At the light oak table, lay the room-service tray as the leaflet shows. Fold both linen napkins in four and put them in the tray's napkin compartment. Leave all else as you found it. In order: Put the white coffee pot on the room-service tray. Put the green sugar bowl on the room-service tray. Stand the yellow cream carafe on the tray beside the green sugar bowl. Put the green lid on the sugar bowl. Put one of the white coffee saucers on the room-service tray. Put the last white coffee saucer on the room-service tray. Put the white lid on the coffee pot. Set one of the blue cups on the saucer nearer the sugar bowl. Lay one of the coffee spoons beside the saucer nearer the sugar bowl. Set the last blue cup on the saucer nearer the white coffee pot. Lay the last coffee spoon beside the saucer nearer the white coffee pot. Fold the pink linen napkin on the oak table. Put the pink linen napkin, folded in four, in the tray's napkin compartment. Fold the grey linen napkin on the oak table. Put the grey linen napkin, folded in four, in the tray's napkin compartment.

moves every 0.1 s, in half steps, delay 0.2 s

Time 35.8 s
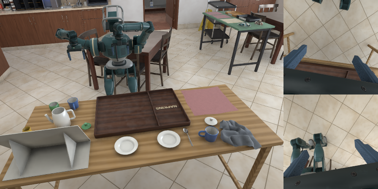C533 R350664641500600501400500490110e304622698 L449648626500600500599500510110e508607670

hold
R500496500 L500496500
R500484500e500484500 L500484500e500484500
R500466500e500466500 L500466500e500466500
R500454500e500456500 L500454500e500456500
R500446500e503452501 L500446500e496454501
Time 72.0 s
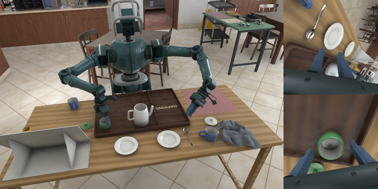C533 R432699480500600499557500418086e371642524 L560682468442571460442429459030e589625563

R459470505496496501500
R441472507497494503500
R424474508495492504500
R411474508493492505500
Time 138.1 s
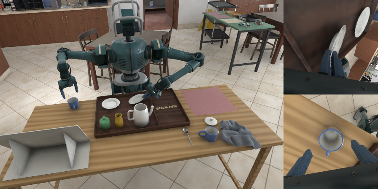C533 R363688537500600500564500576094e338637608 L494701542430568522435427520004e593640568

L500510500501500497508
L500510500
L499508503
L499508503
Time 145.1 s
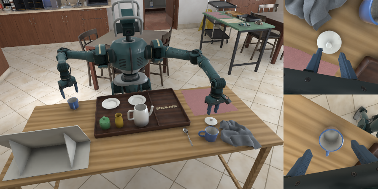C533 R362688537500600500564500576094e338636608 L603695486500600500406500466039e586631558

hold
L500508500500498500500
L500518500
L501530502
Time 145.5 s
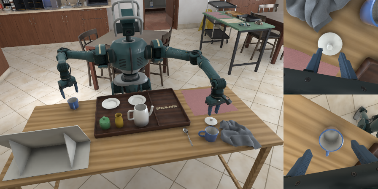C533 R362688537500600500564500576094e338636608 L604696486500600500406500466039e585631558

L501536502
L501540502
L499540503
L501530502498498501500e499508498
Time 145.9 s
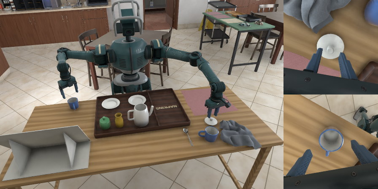C533 R362688537500600500564500576094e338636608 L604703486500600500406500466039e585634558

L501518502
L500508500
hold
hold
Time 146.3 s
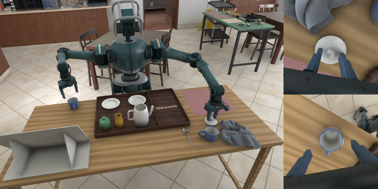C533 R362688537500600500564500576094e338636608 L604708487500600500406500465039e585636557

L500498500500500500497
hold
L500500500500500500497
hold
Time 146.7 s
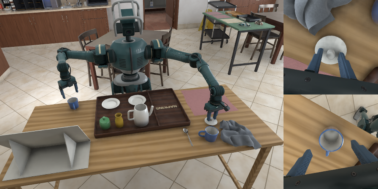C533 R362688537500600500564500576094e338636608 L604708487500600500406500465036e585636557

L500500500500500500497
hold
L500500500500500500497
hold
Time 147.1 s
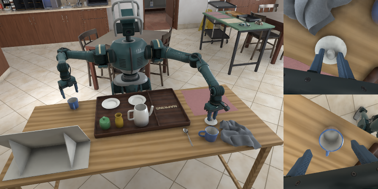C533 R362688537500600500564500576094e338636608 L604708487500600500406500465030e585636557

L500500500500500500497
hold
L500500500500500500497
hold
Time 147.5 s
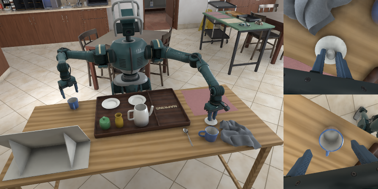C533 R362688537500600500564500576094e338636608 L604708487500600500406500465024e585636557

L500500500500500500497
hold
L500500500500500500497
hold
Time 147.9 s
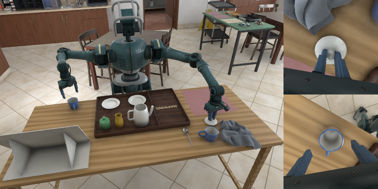C533 R362688537500600500564500576094e338636608 L604708487500600500406500465018e585636557

L500500500500500500497
L500500500500500500497
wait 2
L500486500
L498472501
L496458501
L494450502502502499500
L492446501
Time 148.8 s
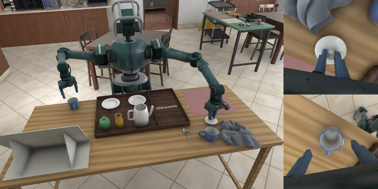C533 R363688537500600500564500576094e338636608 L604706487500600500406499465018e586635558

L488446502
L478446504500502500500
L465446503500506500500
L446446503500508500500
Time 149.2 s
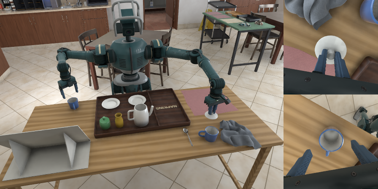C533 R362688537500600500564500576094e338636608 L602694487500600500406500466018e587629560

L429446505500510500500
L414446505500512500500e497464508
L404450506502514499500e489464500
L397454505502516499500e485468495
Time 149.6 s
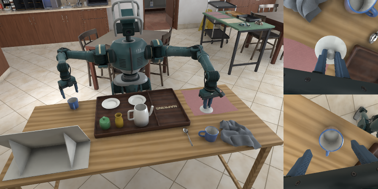C533 R362688537500600500564500576094e338636608 L591683488500600500404500471018e588623563

L396460503501516502500e483474489
L399468504501516502500e482480486
L405476502501514502500e479482484
L411484502500512500500e475484479
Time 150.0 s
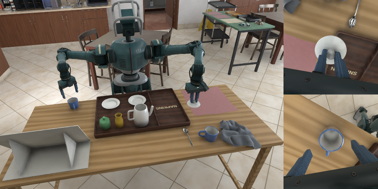C533 R362688537500600500564500576094e338637608 L569673489501600500402501482018e585616562

L419492501500512500500e474486478
L421496500501510502500
L423496499501510502500
L423496501500510500500
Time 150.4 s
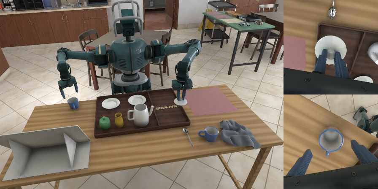C533 R362688537500600500564500576094e338637608 L550669489501600500400501492018e580612558

L423496501500510500500
L425498500500510500500
L425498499500510500500
L425496499501510502500
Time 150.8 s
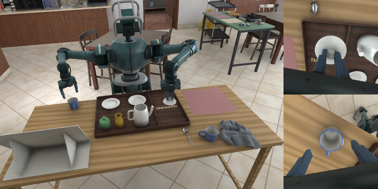C533 R362688537500600500564500576094e338636608 L533668489501600500400501499018e573610552

L425496500501510502500
L427498500498508501500e455490477
L428500497498508501500e450490476
L428498497500508500500
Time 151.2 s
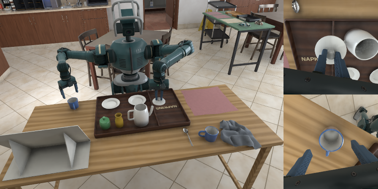C533 R362688537500600500564500576094e338636608 L517668489500600501400500507018e565609546

L429498499500508500500
L435498497500508500500
L444500498500508500500
L456500497
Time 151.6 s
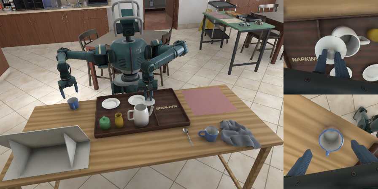C533 R362688537500600500565500576094e338637608 L501667489501600500401501513018e554608541

L470500499498502501500
L483498500
hold
hold
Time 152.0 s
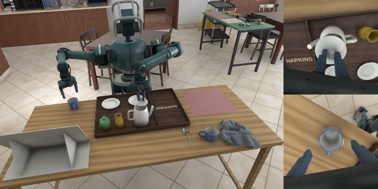C533 R362688537500600500564500576094e338637608 L491667488501600500401501517018e546608538

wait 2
L500502500
L499504498
L499508498
L499510498
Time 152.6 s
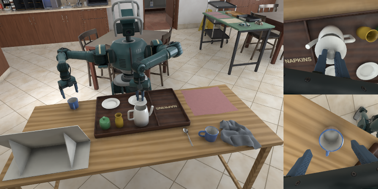C533 R362688537500600500564500576094e338637608 L490667488500600499401501517018e546608538

L500512500
L500512500
L500512500
L500512500
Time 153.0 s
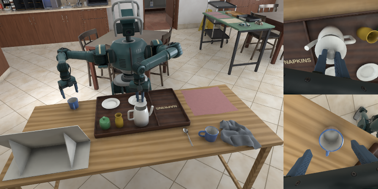C533 R362688537500600500564500576094e338637608 L490669488501600499401501517018e546609538

L500512500
L500510500
L500510500
L500508500
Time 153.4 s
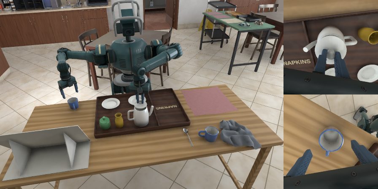C533 R362688537500600500564500576094e338637608 L490672488501600500401501517018e546611537

L500506500
L500504500
L500504500
L500504500
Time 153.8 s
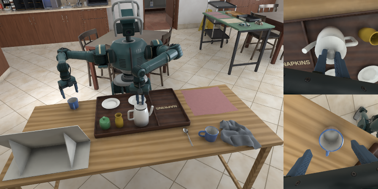C533 R362688537500600500564500576094e338637608 L490674488501600500401501517018e546611537

L500504500
L500504500
L500504500
L500504500
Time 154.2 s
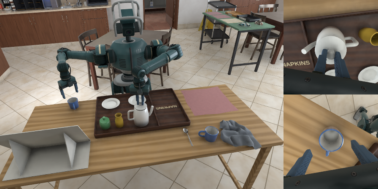C533 R362688537500600500564500576094e338637608 L490675488501600500401501517018e546612537

L500504500
L500504500
L500504500
L500504500
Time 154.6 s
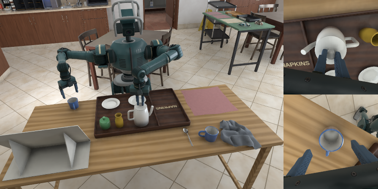C533 R362688537500600500564500576094e338637608 L490676488501600500401501517018e546612537

L500504500
L500504500
L500506500
L500500500
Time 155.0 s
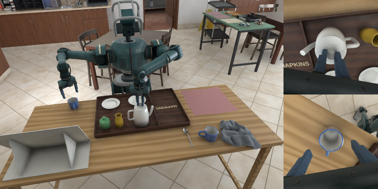C533 R362688537500600500564500576094e338637608 L490677488501600499401501517018e546613537

hold
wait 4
L500500500500500500517
hold
hold
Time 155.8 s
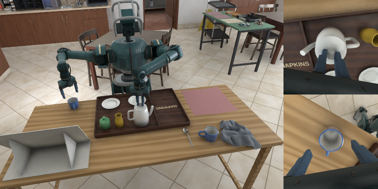C533 R362688537500600500564500576094e338637608 L490677488501600500401501517018e546613537

hold
hold
hold
L500484500
L503468501
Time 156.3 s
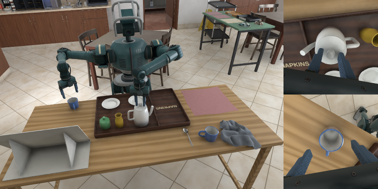C533 R362688537500600500564500576094e338637608 L490677488500600500401501517035e546613537

L503456501500500500503
L504456500502500499504
L508468499
L513486501500500500506
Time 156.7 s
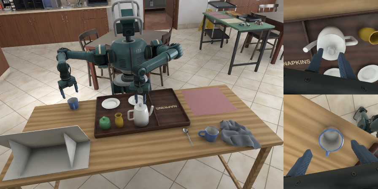C533 R362688537500600500564500576094e338637608 L490671488501600500401501517038e546610538

L525496503500498500500
L536500505500496500507
L548500508500492500500
L559500508500490500511
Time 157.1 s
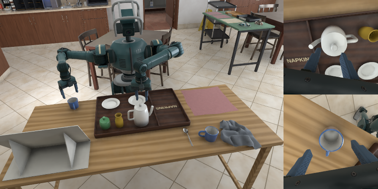C533 R362688537500600500564500576094e338637608 L494667488501600500401501516045e548609539

L571500512500490500500
L582500514500488500514
L591500515501486502500
L597500514503484501514
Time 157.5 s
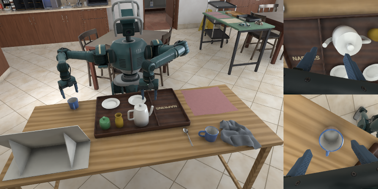C533 R362688537500600500564500576094e338637608 L506667490500600500400501510063e559608543

L600500516502484499500e557500543
L594500516499486498509
L575500512500488500500
L557500508502490499500
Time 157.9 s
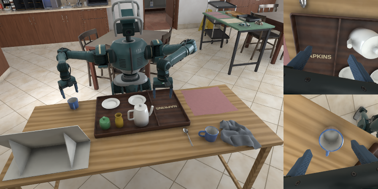C533 R363688537500600500564500576094e338637608 L527667493500600501400500498086e573609552

L529500504
L509500501
hold
hold
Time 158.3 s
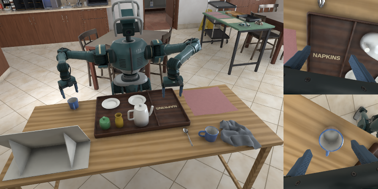C533 R363688537500600500565500576094e338637608 L539667496500600501400500491093e580610558

R501512502
R501526502
R501540502
R501548502
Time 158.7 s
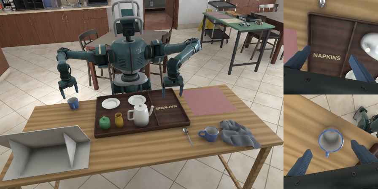C533 R363690538500600500564500576094e338637609 L539667496500600501400500492093e580610558

R501550502
R500548500
R499546498e497504493
R499542498
